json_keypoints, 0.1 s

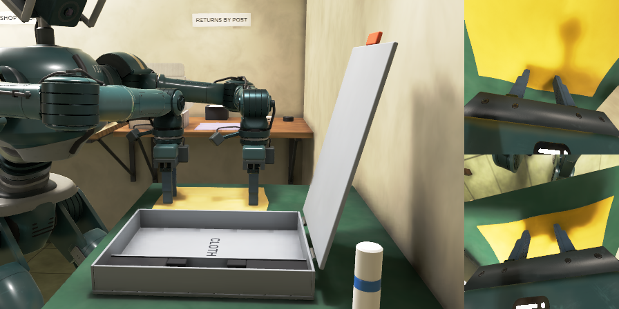R 316 77 17, 0 0 -100, -49 87 0, 48. L 483 165 16, 0 -1 -100, -47 88 -1, 48. Base. Camera 966 -730 314, -51 84 -20, 86 51 0
{"right": {"points": [316.1, 76.7, 137.2, 333.0, 46.8, 17.3, 299.8, 106.3, 17.1]}, "left": {"points": [483.3, 166.3, 135.6, 467.1, 194.9, 15.3, 499.2, 135.4, 15.8]}, "base": [0.0, 0.0, 0.000]}

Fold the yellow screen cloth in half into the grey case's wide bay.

{"right": {"points": [316.1, 76.7, 132.2, 333.0, 46.8, 12.3, 299.8, 106.3, 12.1]}, "left": {"points": [483.3, 166.3, 130.6, 467.1, 194.9, 10.3, 499.2, 135.4, 10.8]}, "base": [-0.1, 0.1, 0.000]}
